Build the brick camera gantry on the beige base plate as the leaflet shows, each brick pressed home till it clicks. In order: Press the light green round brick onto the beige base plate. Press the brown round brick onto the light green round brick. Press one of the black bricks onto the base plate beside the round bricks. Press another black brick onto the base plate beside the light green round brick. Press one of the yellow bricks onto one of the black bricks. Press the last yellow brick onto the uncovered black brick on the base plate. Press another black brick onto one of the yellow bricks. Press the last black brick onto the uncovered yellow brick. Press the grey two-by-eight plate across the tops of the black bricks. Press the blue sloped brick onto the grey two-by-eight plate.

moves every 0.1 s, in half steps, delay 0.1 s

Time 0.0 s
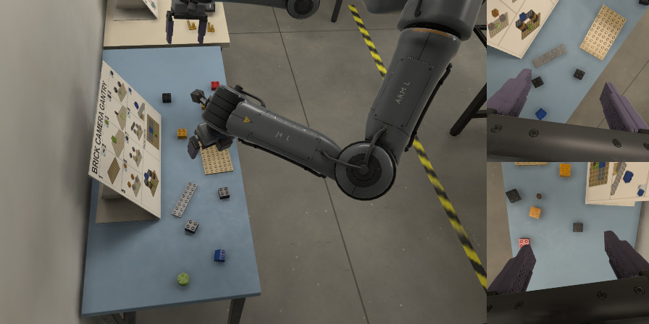C555 R469714517488596474407480468094e556667517 L494712410481595525585503553094e563638344

hold
B505499498
B516495493
B527492489
B530491489
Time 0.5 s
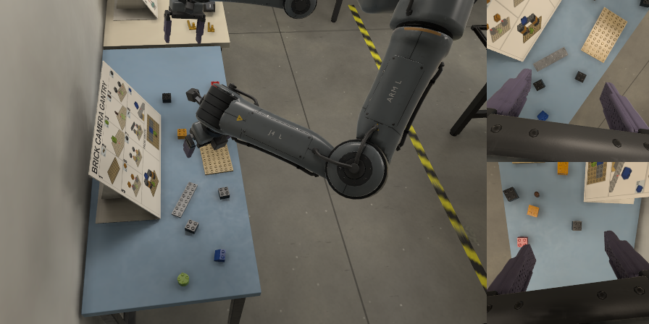C555 R464714520488596475407480470094e550667518 L486712413481595526586503551094e554638346

B521494492
hold
hold
hold
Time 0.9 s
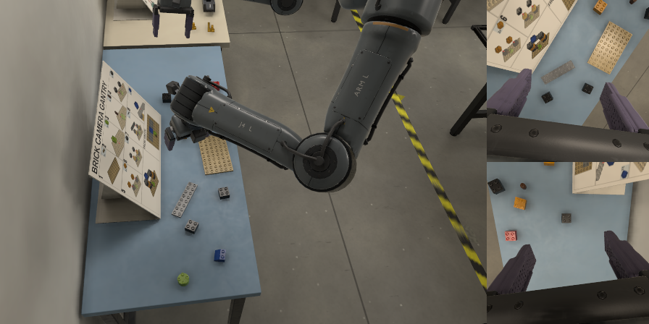C555 R458714523488596475406480472094e545667520 L479711415482595526587503550094e546638347

hold
hold
hold
hold
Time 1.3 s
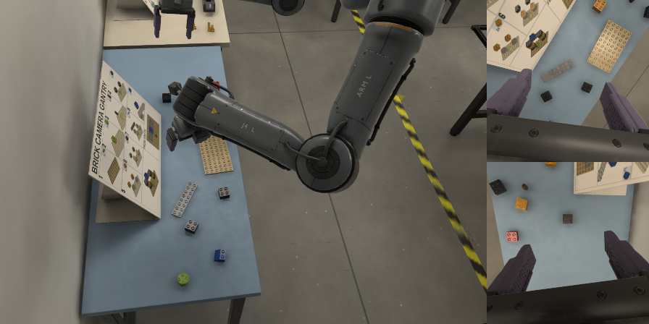C555 R459714523488596475406480471094e546667520 L480712415482595526587503550094e547638347

hold
R500508500e500508500 L500508500e500508500
R500522500e500522500 L500522500e500522500
R500536500e500536500 L502536500e500536500
R500546500e499540494 L500546500e500542500
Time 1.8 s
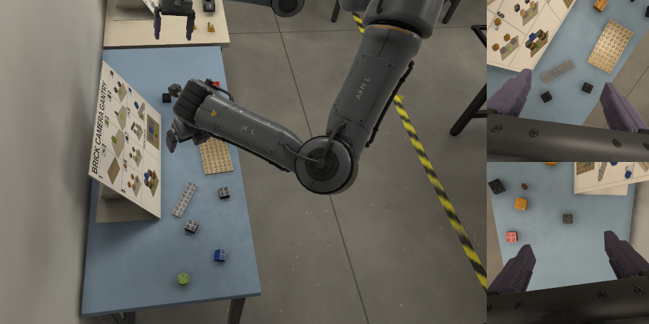C555 R459717523488596475406480471094e545672519 L480715415482595526587503550094e547642347

R500552500e498540488 L500552500e502544502
R500548500e499540492 L500548500e502544502
R500540500e500540500 L500540500e500542500
R500538500e500540502 L500538500e500538500
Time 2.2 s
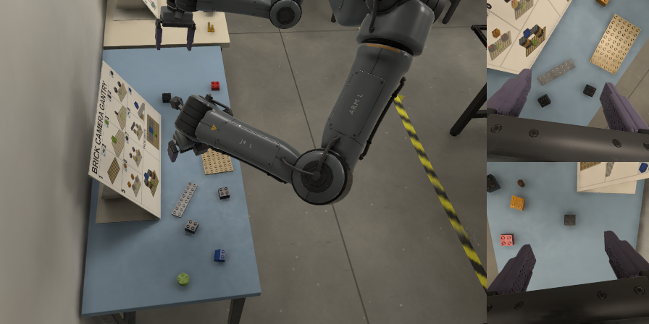C555 R459728523488596475406480471094e545681518 L480726415482595526587503550094e547652347

R500538500e500540502 L500536500e500538500
R502540500e500540500 L500540500e500540500
R500536500e501540504 L500536500e498538500
R500524500e502540516 L500524500e497532496
